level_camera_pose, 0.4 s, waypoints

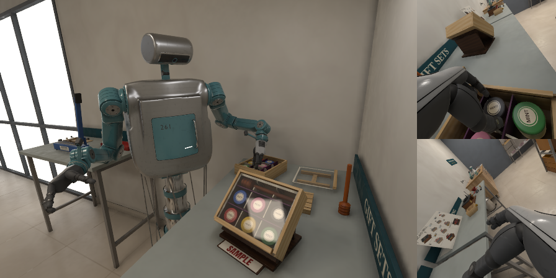R -415 291 558, 74 17 -65, -66 27 -70, 96, tips 15 -12 123, 21 106 124, 4 106 125. L 221 436 1037, -24 97 -2, 3 3 100, 33, tips 15 -12 124, 15 -76 126, 7 -44 64. Base. Camera 499, -1 26 97, 100 5 0
R396573389574517435434527430096t500500500i500500500m500500500 L555609509476597498503503600033t500500500i500500500m500500500 B500500500

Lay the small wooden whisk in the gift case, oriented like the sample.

L558593506471596494498506600031t500497500i500498500m500501508
